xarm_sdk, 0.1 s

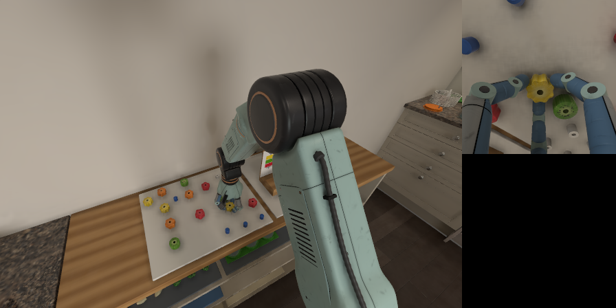R 453 -33 25, 0 0 -100, 96 27 0, 31, tips 0 -23 148, 21 12 148, -20 11 148. Base. Head -27 39. Camera 46 171 662, 69 -35 -63, -45 -89 0
arm.set_servo_cartesian([453.3, -33.3, 24.6, -179.9, -0.2, 105.5])
arm.set_gripper_position(184)
arm.move_thumb(0.0, -22.7, 147.6)
arm.move_index(21.2, 12.5, 148.0)
arm.move_middle(-19.9, 11.2, 147.8)
base.move(0.0, 0.0, 0.0)
head.move(-27.0, 39.4)

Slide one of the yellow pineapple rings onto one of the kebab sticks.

arm.set_servo_cartesian([453.2, -33.3, 24.1, -179.9, -0.2, 105.5])
arm.set_gripper_position(86)
arm.move_thumb(0.0, -14.7, 143.0)
arm.move_index(10.7, 6.5, 141.8)
arm.move_middle(-9.4, 5.7, 141.7)
base.move(0.1, -0.2, 0.0)
